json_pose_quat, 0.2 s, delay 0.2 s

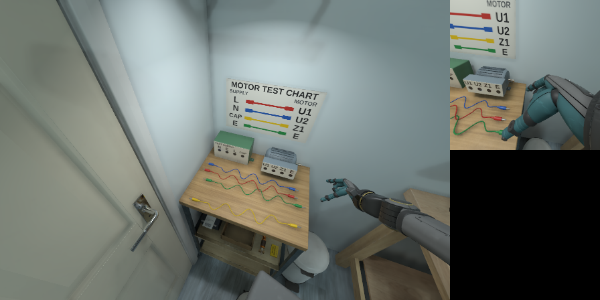R 507 100 170, 0 64 -77, 100 0 0, 60, tips 13 -11 103, 13 87 104, 5 37 63. Base. Head 35 43. Camera 7 206 699, 60 41 -69, 57 -82 0
{"arm": {"position": [0.507, 0.100, 0.170], "rotation": [0.242, -0.664, -0.665, -0.241], "gripper": 0.060, "thumb": [0.013, -0.011, 0.103], "index": [0.013, 0.087, 0.104], "middle": [0.005, 0.037, 0.063]}, "base": [0.000, 0.000, 0.000], "head": [0.607, 0.756]}

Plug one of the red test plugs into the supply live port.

{"arm": {"position": [0.508, 0.099, 0.170], "rotation": [0.243, -0.664, -0.665, -0.241], "thumb": [0.013, -0.010, 0.103], "index": [0.012, 0.089, 0.104], "middle": [0.005, 0.037, 0.062]}, "base": [-0.001, 0.006, 0.006]}
